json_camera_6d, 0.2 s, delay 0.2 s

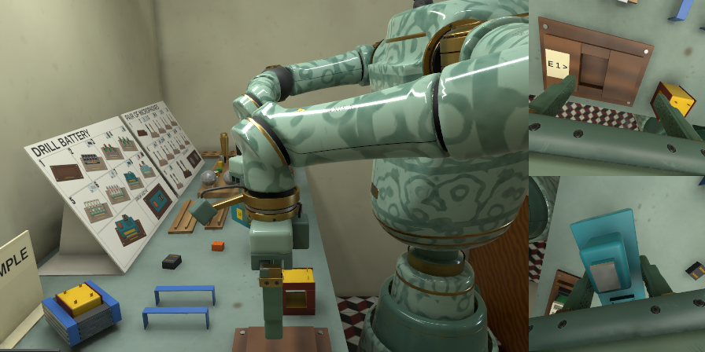R -8 74 779, 4 96 28, -80 20 -57, 58. L 13 160 500, 4 96 29, 4 -29 96, 110. Base. Camera 1198, -3 -96 -29
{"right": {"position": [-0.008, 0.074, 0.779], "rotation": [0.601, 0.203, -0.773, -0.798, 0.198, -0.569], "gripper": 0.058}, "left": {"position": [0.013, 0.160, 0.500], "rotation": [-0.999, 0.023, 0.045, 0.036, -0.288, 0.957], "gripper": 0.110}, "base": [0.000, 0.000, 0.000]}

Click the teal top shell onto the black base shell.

{"right": {"position": [-0.003, 0.061, 0.782], "rotation": [0.810, 0.134, -0.571, -0.586, 0.251, -0.771], "gripper": 0.048}, "left": {"position": [0.013, 0.160, 0.500], "rotation": [-0.999, 0.023, 0.045, 0.036, -0.287, 0.957], "gripper": 0.110}, "base": [0.000, 0.000, 0.000]}
